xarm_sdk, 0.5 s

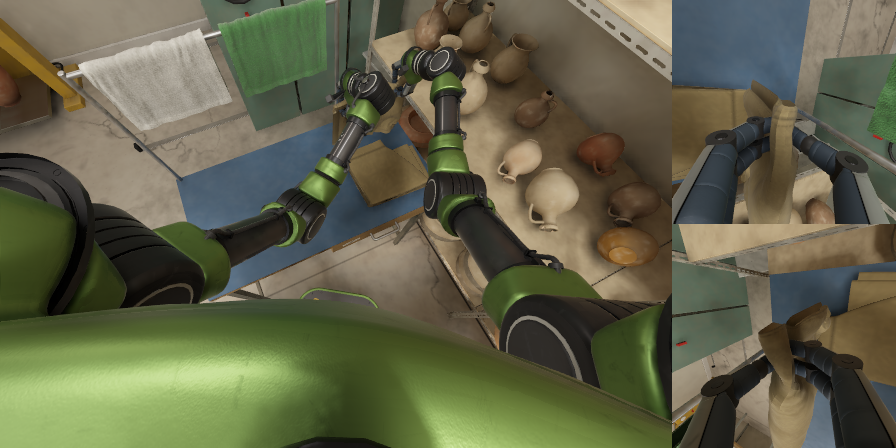R 843 -74 1097, 36 26 -90, -70 -56 -44, 4, tips 0 -11 143, 12 10 144, -12 10 144. L 733 89 1096, 35 26 -90, 73 52 44, 4, tips 0 11 142, 12 -9 144, -12 -11 145. Base. Camera 92 8 1720, 35 6 -94, 16 -99 0
right.set_servo_cartesian([843.0, -74.4, 1096.9, -153.9, -1.0, -52.0])
right.set_gripper_position(25)
right.move_thumb(0.0, -10.6, 142.7)
right.move_index(11.5, 10.2, 144.5)
right.move_middle(-11.5, 10.4, 144.4)
left.set_servo_cartesian([732.6, 88.5, 1096.3, 154.2, -0.3, 125.5])
left.set_gripper_position(26)
left.move_thumb(0.0, 10.8, 142.1)
left.move_index(11.5, -9.4, 144.1)
left.move_middle(-11.5, -11.1, 144.8)
base.move(0.0, 0.0, 0.0)

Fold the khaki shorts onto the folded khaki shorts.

right.set_servo_cartesian([865.5, -100.5, 1092.9, -152.9, -0.7, -53.0])
right.set_gripper_position(0)
right.move_thumb(0.0, 7.7, 133.3)
right.move_index(11.5, -3.8, 138.4)
right.move_middle(-11.5, -3.6, 138.2)
left.set_servo_cartesian([755.5, 62.8, 1093.2, 153.0, 0.0, 125.1])
left.set_gripper_position(0)
left.move_thumb(0.0, -6.2, 133.8)
left.move_index(11.5, 4.0, 138.3)
left.move_middle(-11.5, 4.4, 137.9)
base.move(0.0, 0.1, 0.0)
